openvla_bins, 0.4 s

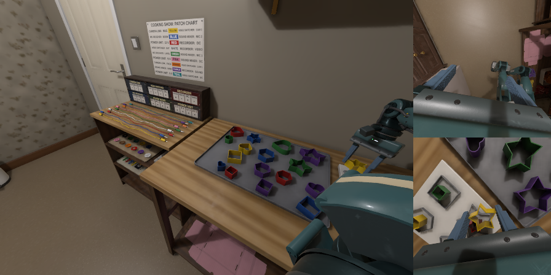R 543 100 551, -20 86 46, -43 -50 75, 56. L -529 181 44, 0 84 55, 85 -29 45, 110. Base. Head -32 33. Camera 471, 0 -84 -55

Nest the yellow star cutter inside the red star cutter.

161 139 123 128 138 134 111 128 128 128 128 128 128 255 128 128 128 128 128
